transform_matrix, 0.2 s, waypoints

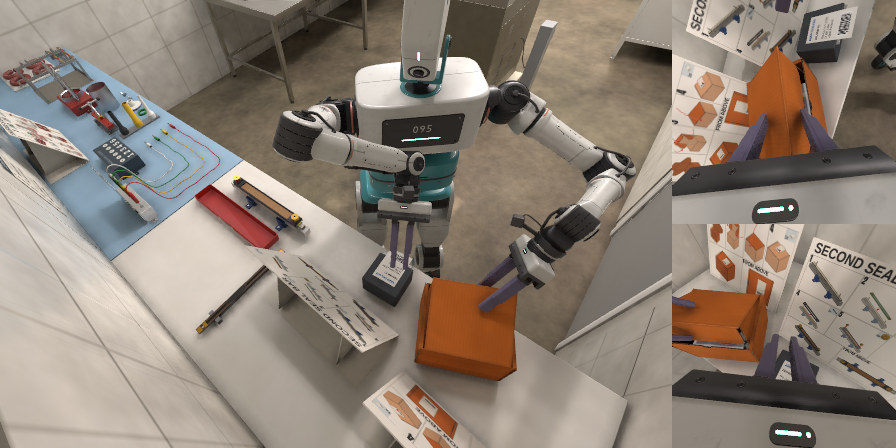R 421 -77 216, 69 -13 -72, -25 -96 -7, 20. L 511 120 192, 26 -57 -78, -87 21 -44, 61. Base. Camera 832 -162 975, -58 -9 -81, 0 99 -11
right matrix: 0.682 -0.255 0.685 0.421 -0.232 -0.964 -0.128 -0.077 0.693 -0.071 -0.717 0.216; gripper: 0.020
left matrix: -0.413 -0.874 0.256 0.511 -0.794 0.207 -0.572 0.120 0.447 -0.440 -0.779 0.192; gripper: 0.061
base: 0.000 0.000 0.000

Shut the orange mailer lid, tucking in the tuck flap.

right matrix: 0.682 -0.257 0.685 0.421 -0.232 -0.964 -0.131 -0.077 0.694 -0.069 -0.717 0.216
left matrix: -0.428 -0.859 0.282 0.488 -0.789 0.203 -0.580 0.125 0.441 -0.471 -0.764 0.179; gripper: 0.076
